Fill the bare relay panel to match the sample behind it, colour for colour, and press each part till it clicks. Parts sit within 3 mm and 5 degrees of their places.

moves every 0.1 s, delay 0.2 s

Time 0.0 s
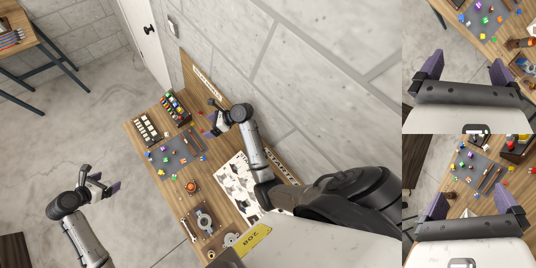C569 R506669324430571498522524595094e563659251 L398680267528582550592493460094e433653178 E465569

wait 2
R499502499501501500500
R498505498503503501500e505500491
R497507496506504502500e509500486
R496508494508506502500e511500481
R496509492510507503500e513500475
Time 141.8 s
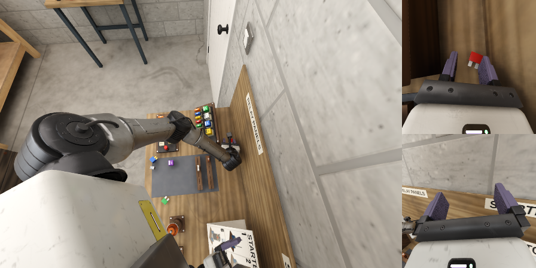C569 R527629209583462542538483409094e437623132 L535722325503566575600500496044e470644312 E556569

L498501515493495500500
L498501515493497500500
L498501514493497500500
L498501513494498499500
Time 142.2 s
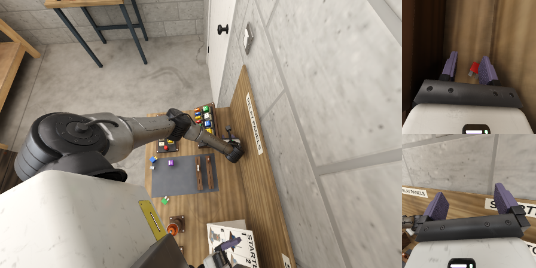C569 R527629209583462542538484409094e437623132 L534723331496574568600500506044e470643315 E556569

L498501512494499499500
L499501508
hold
hold
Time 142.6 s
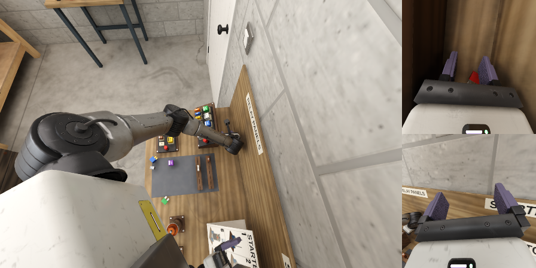C569 R527629209583462542538484409094e437623132 L533723336495579561600500508044e468642318 E556569

hold
hold
L500504500
L500507500
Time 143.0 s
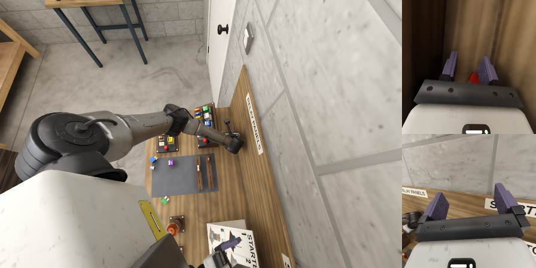C569 R527629209583462542538484409094e437623132 L533723336495579561600500508044e468642318 E556569

L499508499
L500506499
L500503497
L501501494
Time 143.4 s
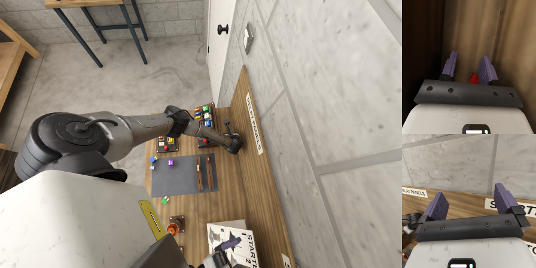C569 R527629209583462542538484409094e437623132 L533726336495579561600500508044e469642317 E556569

L501500492
L501500491
L501500490
L501500489
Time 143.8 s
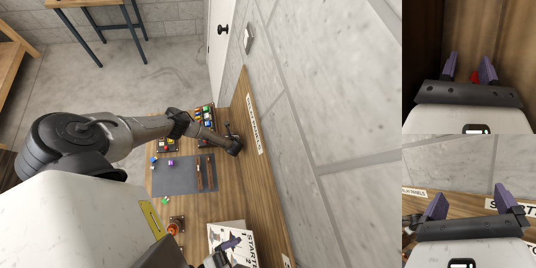C569 R527629209583462542538484409094e437623132 L534726333495579562600500508044e469643315 E556569

L501500488
L501500488
L501501489
L501501490
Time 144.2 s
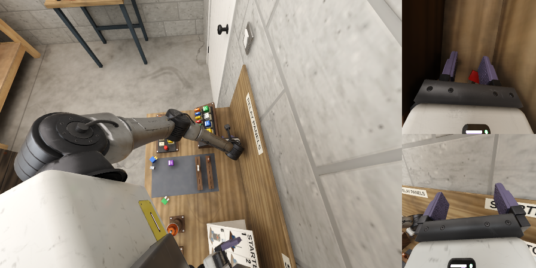C569 R527629209583462542538484409094e437623132 L534726328495579561600500508044e470644313 E556569

L501500491
L500500492
L500500495
hold
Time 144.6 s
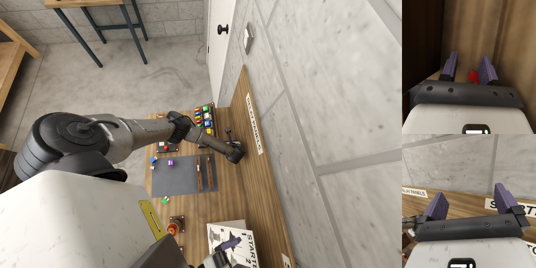C569 R527629209583462542538484409094e437623132 L535726324495579562600500508044e470645312 E556569

hold
hold
L499500498
L499500495500501500500
L498500493500503500500
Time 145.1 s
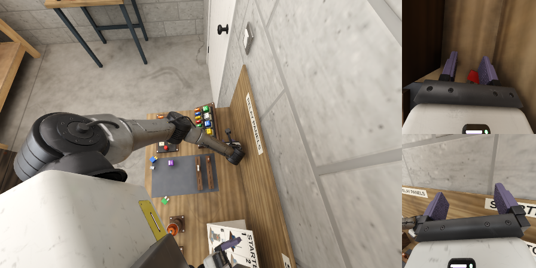C569 R527629209583462542538484409094e437623132 L535726323495579562600500508044e470645311 E556569

L498501492500505500500
L499501491500509500500
L500500490500513500500
L500500490500515500500
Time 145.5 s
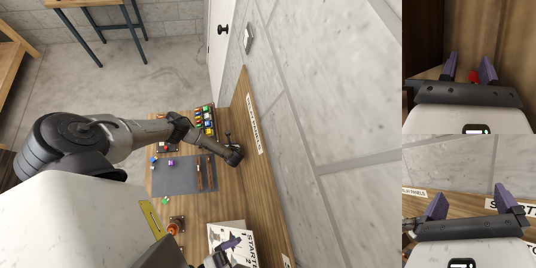C569 R527629209583462542538484409094e437623132 L534726320500579562600500500044e468645312 E556569

L500500491500517501500
L501500490500519500500
L501500490500519500500
L500500490500518500500
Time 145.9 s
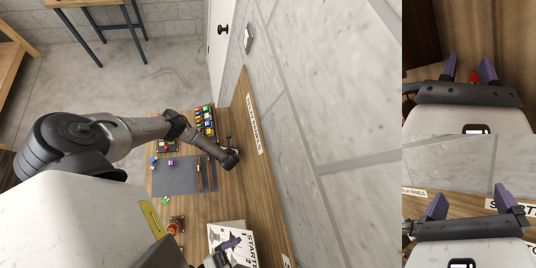C569 R527629209583462542538483409094e437623132 L534726316513579560598500478044e465645314 E556569

L499501491500517500500
L498500490500516500500
L497500490499513500500
L496500491499509500500e497497506
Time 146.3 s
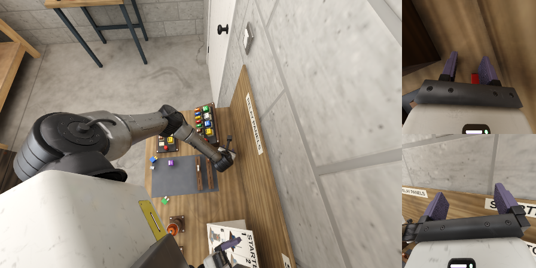C569 R527629209583462542538483409094e437623132 L534726311530579554587500451044e461644319 E556569

L496500493500505500500e499498504
L497501495
L498501497
hold
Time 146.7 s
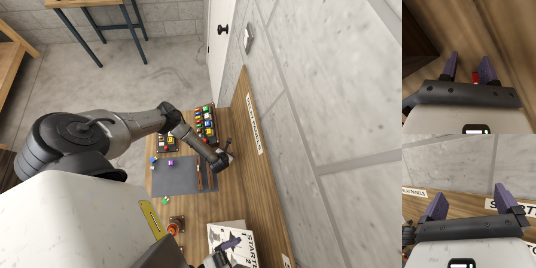C568 R533627210582462542539484409094e443621132 L537724310535579551583500444044e464641321 E556569

hold
hold
L500491499
L500481497501498500500
L503477493503493498500
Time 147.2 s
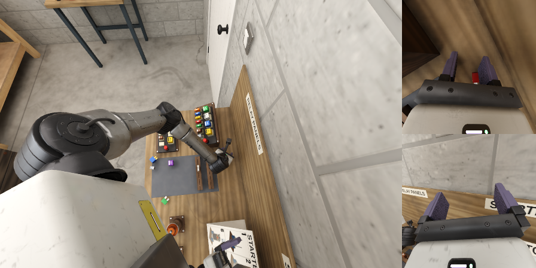C569 R527629209583462542538484409094e437623132 L532726308535579551582500443044e459642321 E556569

L506480488505488497497
L507492484506487497500
L506504486505488498500
L503512492503492498500
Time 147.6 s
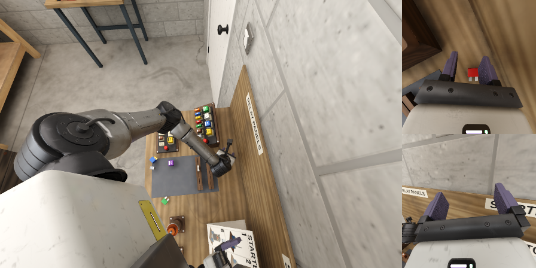C568 R533627210582462542539484409094e443621132 L538715305530575559589500455044e466642318 E556569

L501513498
L499510500501499500500
L500505500
hold
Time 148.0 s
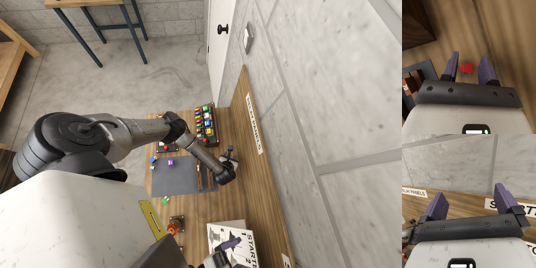C569 R527629209583462542538484409094e437623132 L535722301526572564593500463041e465647311 E556569

hold
hold
hold
hold
L500504499
